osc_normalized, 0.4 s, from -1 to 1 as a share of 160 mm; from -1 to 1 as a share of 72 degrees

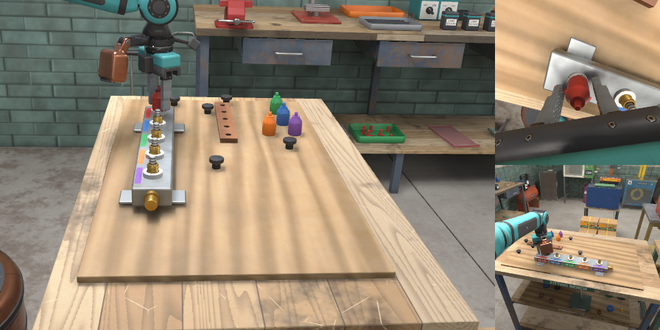R 654 64 86, 0 0 -100, 59 -80 0, 45. Camera 788 -1309 525, 5 92 -40, 100 -4 5

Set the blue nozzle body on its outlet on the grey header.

[0.068, 0.020, 0.340, 0.000, 0.001, 0.251, 0.18]
